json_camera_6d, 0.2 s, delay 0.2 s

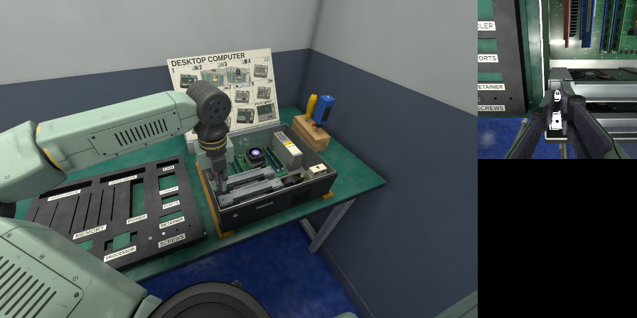R -59 69 532, 0 72 70, 93 -25 26, 8. Base. Camera 513, 0 -72 -69
{"arm": {"position": [-0.059, 0.069, 0.532], "rotation": [-0.361, -0.650, 0.668, 0.933, -0.252, 0.258], "gripper": 0.008}, "base": [0.000, 0.000, 0.000]}

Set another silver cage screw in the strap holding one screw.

{"arm": {"position": [-0.059, 0.070, 0.534], "rotation": [-0.361, -0.651, 0.667, 0.932, -0.253, 0.258], "gripper": 0.023}, "base": [0.000, 0.000, 0.000]}
